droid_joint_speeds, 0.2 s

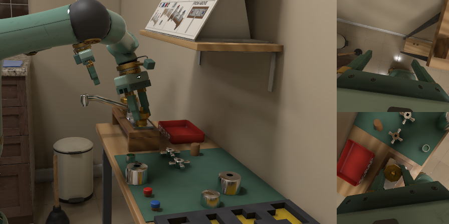R joints 120 26 -111 101 -126 101 88, 554 -151 95, 23 -24 -94, -72 -70 0, 42. L joints 72 68 -48 129 113 -117 -87, 473 309 119, 34 0 -94, 0 -100 0, 110. Torso joints 229. Base. Camera 299 -1183 385, 30 92 -25, 95 -30 4

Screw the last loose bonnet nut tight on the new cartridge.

[-0.05, -0.28, -0.03, -0.47, 0.16, 0.44, 0.86, 0.48, -0.02, 0.00, 0.00, 0.00, -0.01, 0.01, -0.01, 0.00, 0.003, 0.000, 0.000, 0.00]
